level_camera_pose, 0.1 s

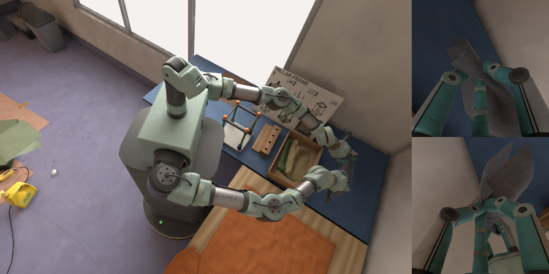R 707 893 334, 83 55 10, -30 29 91, 2, tips 0 -1 145, 12 8 144, -11 7 144. L 795 909 471, 81 55 -20, 47 -82 -33, 0, tips 0 12 148, 4 -3 149, -6 -4 148. Base. Camera 1875, 6 85 53, 100 -7 0
R677723333583555510470529591002t500500500i500500500m500500500 L699727368581555480547418467000t500500500i500500500m500500500 B500500500

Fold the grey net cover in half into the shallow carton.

R677730333583554510470529591000t500504498i497497498m503498499 L699734368582554480547418466006t500485492i482512487m518511488
